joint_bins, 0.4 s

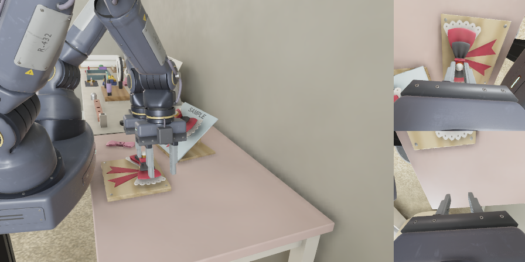R joints 8 32 32 123 -56 56 -36, 360 -147 133, 2 -14 -99, 98 19 0, 42. L joints -18 40 11 126 -49 34 -7, 321 62 83, 0 0 -100, -98 -18 0, 19. Torso joints 508. Base. Camera 310 -743 467, 20 91 -36, 98 -19 5

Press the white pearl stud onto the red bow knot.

128 128 128 128 128 128 128 98 128 128 128 128 128 128 128 98 128 128 128 128
